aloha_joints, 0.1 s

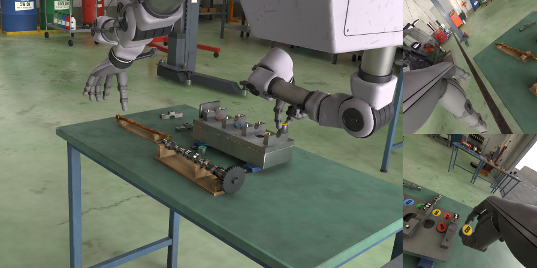R joints 2 12 94 -26 -93 100, 420 -454 157, 17 -2 -99, -16 -99 0, 12, tips 14 26 124, 22 62 125, 5 45 63, -12 42 56, -28 39 52. L joints 59 -18 21 156 46 -156, 706 -47 209, 0 0 -100, -100 0 0, 96, tips 15 12 123, 26 -105 124, 5 -106 125, -16 -106 122, -40 -102 103. Torso joints 620. Base. Camera -465 698 609, 69 -64 -33, -66 -75 6
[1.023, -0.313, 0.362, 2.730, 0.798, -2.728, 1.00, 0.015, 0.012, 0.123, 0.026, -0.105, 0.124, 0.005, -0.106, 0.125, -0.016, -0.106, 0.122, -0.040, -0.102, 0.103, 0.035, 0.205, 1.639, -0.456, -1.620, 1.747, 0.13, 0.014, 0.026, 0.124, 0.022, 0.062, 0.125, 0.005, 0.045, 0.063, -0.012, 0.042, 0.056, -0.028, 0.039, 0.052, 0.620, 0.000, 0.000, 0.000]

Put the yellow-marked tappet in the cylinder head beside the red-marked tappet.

[1.022, -0.313, 0.365, 2.732, 0.801, -2.730, 1.00, 0.015, 0.012, 0.123, 0.026, -0.105, 0.124, 0.005, -0.106, 0.125, -0.016, -0.106, 0.122, -0.040, -0.102, 0.103, 0.175, 0.202, 1.477, -0.458, -1.529, 1.667, 0.00, 0.017, 0.044, 0.119, 0.021, 0.047, 0.119, 0.005, 0.045, 0.063, -0.012, 0.043, 0.056, -0.027, 0.040, 0.051, 0.620, 0.000, 0.000, 0.000]
